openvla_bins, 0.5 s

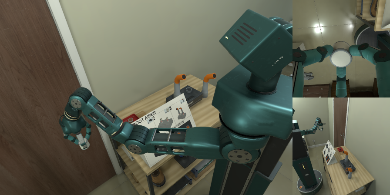R -277 191 795, 11 78 61, 99 -10 -6, 33, tips 0 -25 152, 21 12 152, -23 13 152. Base. Camera 1009, -11 -78 -61

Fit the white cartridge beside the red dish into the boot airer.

128 128 128 128 128 128 32 128 129 128 127 128 128 129 127 128 8 129 125
